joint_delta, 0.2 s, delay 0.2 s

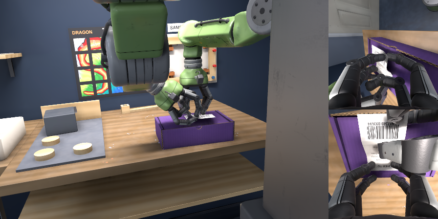R joints -20 21 40 29 35 -109 -35, 580 -13 81, 1 0 -100, 0 100 0, 33, tips 19 -25 147, 18 25 146, -18 26 147, -18 -25 147. L joints -1 -12 50 50 80 -102 -56, 501 9 89, 7 -74 -67, -6 67 -74, 0, tips 20 12 137, 18 -3 135, -18 -25 146, -18 -22 97. Torso joints 811. Base. Camera -234 226 320, 95 -16 -26, -18 -98 -6

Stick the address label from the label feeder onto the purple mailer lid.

R506519520484522462513501i500500501m500499499r500499499 L491493511508482497517500t497489499i500502499m500500500r500500500 B500500500
